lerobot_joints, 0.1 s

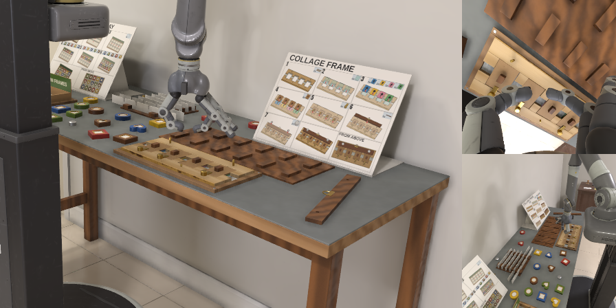R joints 54 47 5 136 11 -5 3, 294 -246 75, 6 1 -100, 46 -89 2, 24, tips 0 -25 157, 30 123 159, 0 23 160, -30 124 157. Torso joints 923. Base. Camera -941 -1239 539, 78 54 -32, 58 -81 6
{"j1.pos": 53.8, "j2.pos": 46.9, "j3.pos": 4.9, "j4.pos": 135.7, "j5.pos": 11.1, "j6.pos": -4.9, "j7.pos": 3.3, "grip.pos": 16, "thumb_x.pos": 0.0, "thumb_y.pos": -24.5, "thumb_z.pos": 157.4, "index_x.pos": 30.3, "index_y.pos": 123.0, "index_z.pos": 158.6, "middle_x.pos": 0.0, "middle_y.pos": 22.9, "middle_z.pos": 160.0, "ring_x.pos": -30.3, "ring_y.pos": 124.1, "ring_z.pos": 157.3, "t1.pos": 923.3, "forward.pos": 0.0, "left.pos": 0.0, "turn_left.pos": 0.0}

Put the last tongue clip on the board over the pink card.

{"j1.pos": 46.1, "j2.pos": 47.2, "j3.pos": 6.5, "j4.pos": 136.3, "j5.pos": 11.0, "j6.pos": -5.9, "j7.pos": 2.7, "grip.pos": 16, "thumb_x.pos": 0.0, "thumb_y.pos": -24.4, "thumb_z.pos": 157.5, "index_x.pos": 30.3, "index_y.pos": 125.4, "index_z.pos": 156.2, "middle_x.pos": 0.0, "middle_y.pos": 22.8, "middle_z.pos": 160.2, "ring_x.pos": -30.3, "ring_y.pos": 124.1, "ring_z.pos": 157.2, "t1.pos": 923.3, "forward.pos": 0.0, "left.pos": 0.0, "turn_left.pos": 0.0}
